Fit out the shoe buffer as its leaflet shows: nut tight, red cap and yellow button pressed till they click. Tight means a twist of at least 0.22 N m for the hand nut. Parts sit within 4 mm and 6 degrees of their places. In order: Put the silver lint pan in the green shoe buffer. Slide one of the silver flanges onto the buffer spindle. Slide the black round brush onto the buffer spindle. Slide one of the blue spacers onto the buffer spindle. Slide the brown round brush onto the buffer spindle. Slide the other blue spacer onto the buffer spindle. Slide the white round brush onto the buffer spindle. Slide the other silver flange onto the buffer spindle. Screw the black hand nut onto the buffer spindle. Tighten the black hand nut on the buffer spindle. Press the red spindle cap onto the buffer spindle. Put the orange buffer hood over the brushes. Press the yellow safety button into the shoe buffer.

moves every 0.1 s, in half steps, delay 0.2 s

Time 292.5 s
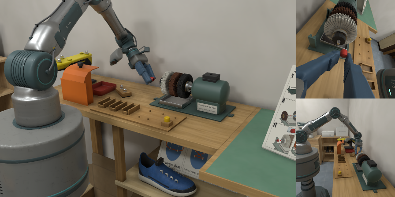C522 R498625610549562439438476426017e437523582

R519504491
R514498489
hold
hold
hold
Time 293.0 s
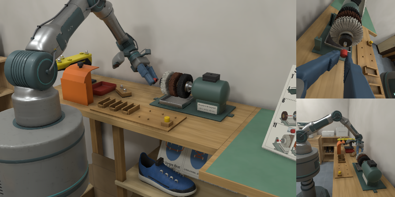C522 R501626610550561439438476425017e438526583

hold
hold
R502498495
hold
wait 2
R506498492501502503500
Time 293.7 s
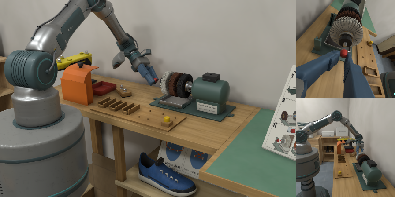C522 R502626610550561439438476425017e438526583

R513498486502504505500
R517498486504504506500
R514496489
R511496490
R510498491500500500500
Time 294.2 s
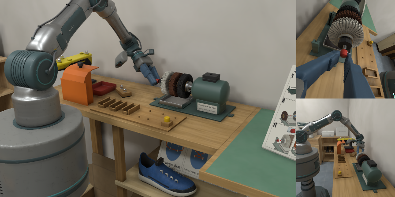C522 R505626608547564439437475426017e441526582

R507498494
hold
R499498497500500500500
hold
R500498496
R505498493
R508496492
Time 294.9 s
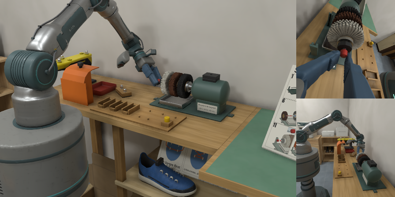C522 R506626607547563438437475427017e442526581

R508496491
R511498490
hold
hold
R505498493
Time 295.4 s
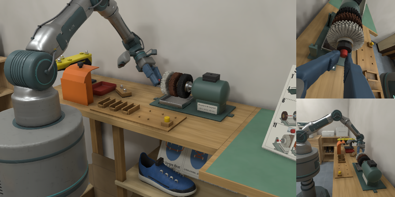C522 R507626606547563438437475426017e442525581

R501498498
R498498499
R495498502
hold
hold
R499498497500500500500
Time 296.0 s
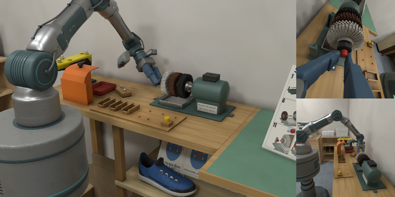C522 R507626606547563438437475427017e442526581

hold
hold
hold
R499498497500500500500
hold
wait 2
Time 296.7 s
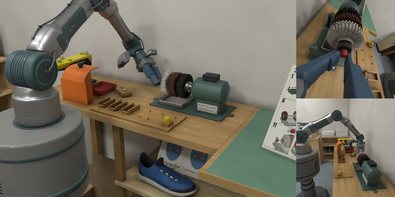C522 R507626606547563438437475427017e442526581

R499498497500500500511
hold
hold
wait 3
R485484509501500503500
R468470519
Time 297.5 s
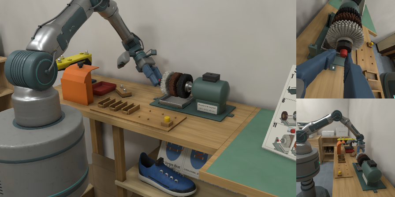C522 R507626606547563438437475427028e442526581

R446450529
R432440529
R430440526
R435450517500502500516
R449464512503502499500
